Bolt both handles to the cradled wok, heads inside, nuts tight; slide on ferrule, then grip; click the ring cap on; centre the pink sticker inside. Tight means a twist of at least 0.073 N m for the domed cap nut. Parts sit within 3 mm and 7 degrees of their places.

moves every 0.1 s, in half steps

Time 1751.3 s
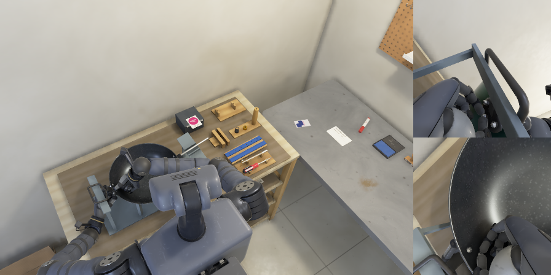C552 R404834432425552458519577561000t517536605i519554608m507544572r490540563l479539557e515801440 L404834433580463548551500414000t518463607i519445608m507456568r490459560l478459555e374800333

Rm500500497l501501498
Rm500500497r500501498l500501498
hold
hold
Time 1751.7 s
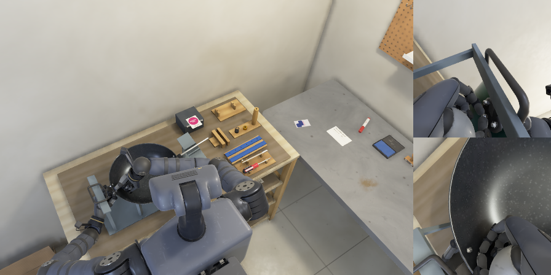C552 R404834432425552458519577561000t517536606i519554608m507544568r490541561l479540555e515801440 L404834433580463548551500414000t518463607i519445608m507456568r490459560l478459555e374800333

R500502500483510490500
R501500498453530472500
R499500497431542458500e440482488
R496500498425546453500
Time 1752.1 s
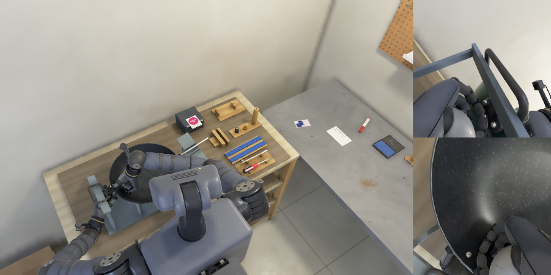C552 R405833432427552456542585530000t517536606i519554608m507544568r490541561l479540555e508800438 L404834433580463548551500414000t518463607i519445608m507456568r490459560l478459555e374800333

R496500498423548452500
R499498497422548454500
R499498497439536464500
R499500497471518482500
